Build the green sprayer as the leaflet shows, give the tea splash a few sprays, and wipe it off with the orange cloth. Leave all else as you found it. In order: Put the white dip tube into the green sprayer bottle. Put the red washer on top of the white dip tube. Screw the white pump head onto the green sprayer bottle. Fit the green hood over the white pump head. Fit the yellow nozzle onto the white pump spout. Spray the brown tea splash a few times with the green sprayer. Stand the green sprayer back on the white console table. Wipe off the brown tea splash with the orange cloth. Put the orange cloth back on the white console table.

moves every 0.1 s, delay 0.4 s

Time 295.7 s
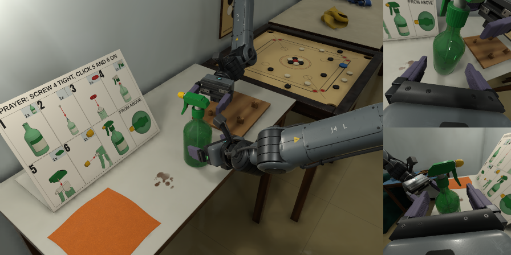C539 R505636439452507412412500548090e545576550 L509653418460550576588500547093e592568344

hold
hold
hold
hold
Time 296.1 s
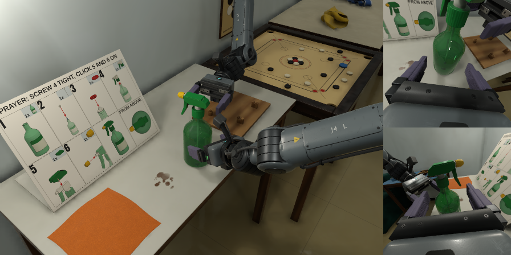C539 R505636439452507412412500548090e545576550 L509653418460550576588500547093e592568344

R495501492 L495508508
R491501485 L490517516500501500500
R489500483 L488518521
R489501484 L488516521
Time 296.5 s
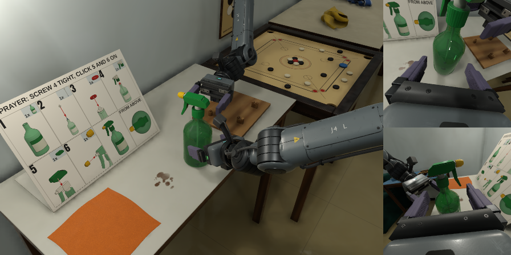C539 R505636439452507412412500548090e545576550 L509653418460550576588500547093e592568344

R490501482 L488515522
R491501483500501500500 L489513521
R494501491 L493508513
R499501498500500500500
